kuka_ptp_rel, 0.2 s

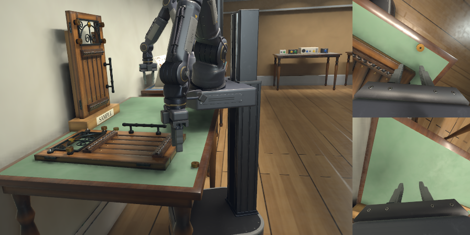R joints 63 23 12 107 -28 38 -132, 281 -519 133, 0 0 -100, -99 -16 0, 42. L joints 51 30 -8 110 -16 24 -39, 258 516 72, 0 0 -100, -10 99 0, 42. Torso joints 580. Base. Camera 374 1334 385, -14 -96 -26, -99 15 -4

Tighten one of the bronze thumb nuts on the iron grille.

R: PTP_REL {A1 -0.05, A2 0.04, A3 -0.01, A4 -0.04, A5 -0.03, A6 0.03, A7 0.05}
L: PTP_REL {A1 4.84, A2 -0.60, A3 -1.02, A4 0.79, A5 4.86, A6 -1.41, A7 3.11}
